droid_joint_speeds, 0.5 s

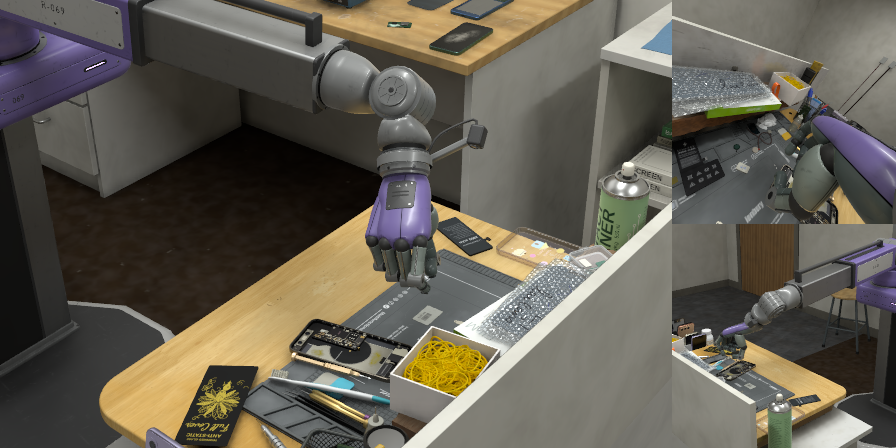R joints -7 87 257 140 65 -94, 890 -4 96, 24 1 -97, 42 -90 10, 10, tips 17 27 104, 18 68 105, 7 36 87, -9 32 78, -19 32 71. Torso joints 579. Camera 1519 -890 872, -55 64 -53, 77 64 -3

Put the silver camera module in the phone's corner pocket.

[0.02, -0.02, 0.019, 0.00, -0.05, -0.10, 0.89, 0.000, 0.000, 0.000, 0.000, 0.000, 0.000, 0.000, 0.000, 0.000, 0.000, 0.000, 0.000, 0.000, 0.000, 0.000, 0.000]
